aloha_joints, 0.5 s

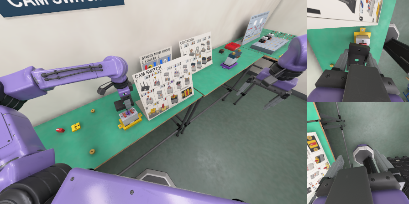R joints 149 60 44 97 77 117 -152, 480 -361 257, 0 0 -100, -64 -76 0, 94. L joints 123 55 66 115 -40 -104 33, 449 212 162, 1 1 -100, -81 -58 -1, 56. Torso joints 727. Base. Camera 125 11 588, 63 10 -77, 16 -99 0
[2.150, 0.966, 1.150, 2.007, -0.694, -1.815, 0.580, 0.59, 2.600, 1.047, 0.773, 1.691, 1.342, 2.051, -2.660, 1.00, 0.727, 0.000, 0.000, 0.000]

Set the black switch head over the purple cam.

[2.130, 0.958, 1.114, 2.075, -0.761, -1.731, 0.772, 0.48, 2.602, 1.050, 0.773, 1.694, 1.341, 2.051, -2.660, 1.00, 0.727, 0.000, 0.000, 0.000]
